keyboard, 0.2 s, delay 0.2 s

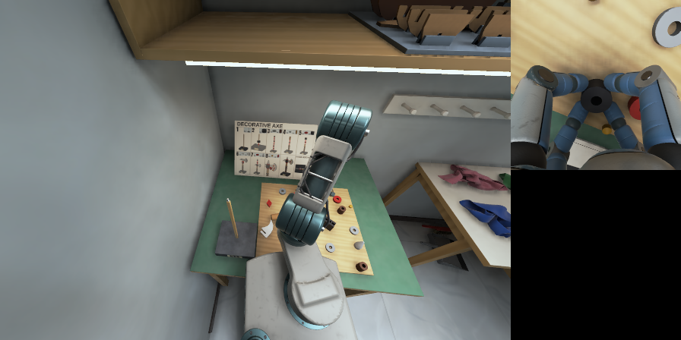R 278 743 466, 0 100 0, -94 0 35, 33, tips 0 -26 157, 27 0 157, 0 26 157, -26 0 157. Base. Camera 771, 0 77 64, 100 0 0

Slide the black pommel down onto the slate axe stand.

> a1 r12 x15
